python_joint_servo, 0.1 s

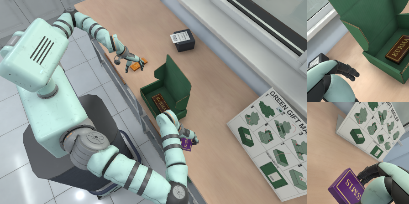R joints 51 73 -62 127 79 -121 150, 423 -329 98, -7 -8 -99, 71 -70 1, 50, tips 13 9 105, 18 72 105, 3 72 106. L joints 61 66 -60 131 78 -82 93, 414 135 148, -17 -11 -98, -96 26 13, 73, tips 13 4 105, 18 -82 106, 3 -83 106. Torso joints 249. Base. Camera 165 -501 1021, 23 41 -88, 84 -54 -4
right.servo_j([0.897, 1.283, -1.088, 2.212, 1.384, -2.106, 2.617])
right.gripper.move(0.050)
right.move_thumb(0.013, 0.009, 0.105)
right.move_index(0.018, 0.072, 0.105)
right.move_middle(0.003, 0.072, 0.106)
left.servo_j([1.073, 1.148, -1.054, 2.285, 1.359, -1.432, 1.617])
left.gripper.move(0.073)
left.move_thumb(0.013, 0.004, 0.105)
left.move_index(0.018, -0.082, 0.106)
left.move_middle(0.003, -0.083, 0.106)
torso.move(0.249)
base.move(0.000, 0.000, 0.000)

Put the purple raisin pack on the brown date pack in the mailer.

right.servo_j([0.919, 1.227, -1.120, 2.328, 1.388, -2.179, 2.635])
right.gripper.move(0.035)
right.move_thumb(0.014, 0.020, 0.104)
right.move_index(0.017, 0.064, 0.105)
right.move_middle(0.003, 0.068, 0.105)
left.servo_j([1.073, 1.148, -1.054, 2.283, 1.358, -1.431, 1.615])
left.move_middle(0.003, -0.083, 0.105)
